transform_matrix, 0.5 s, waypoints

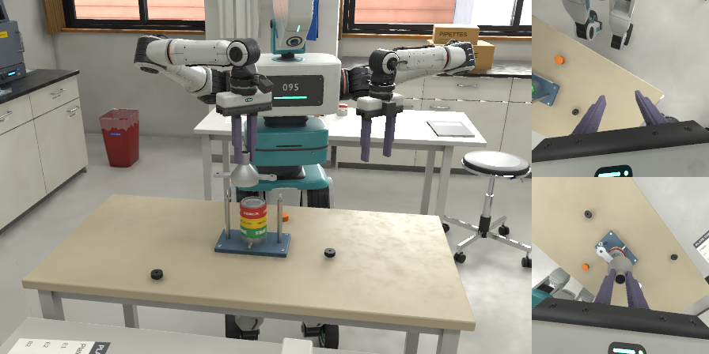R 472 -155 251, 0 -1 -100, 42 -91 1, 25. L 349 220 203, 0 0 -100, -42 91 0, 69. Base. Camera 1684 -201 693, -92 8 -38, 8 100 0
right matrix: 0.906 0.424 -0.004 0.472 0.424 -0.906 -0.008 -0.155 -0.007 0.006 -1.000 0.251; gripper: 0.025
left matrix: -0.908 -0.418 0.001 0.349 -0.418 0.908 0.004 0.220 -0.002 0.003 -1.000 0.203; gripper: 0.069
base: 0.000 0.000 0.000

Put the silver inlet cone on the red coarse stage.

right matrix: 0.915 0.404 0.004 0.475 0.404 -0.915 -0.002 -0.136 0.003 0.003 -1.000 0.219; gripper: 0.016
left matrix: -0.908 -0.418 0.001 0.349 -0.418 0.908 0.003 0.220 -0.002 0.002 -1.000 0.203
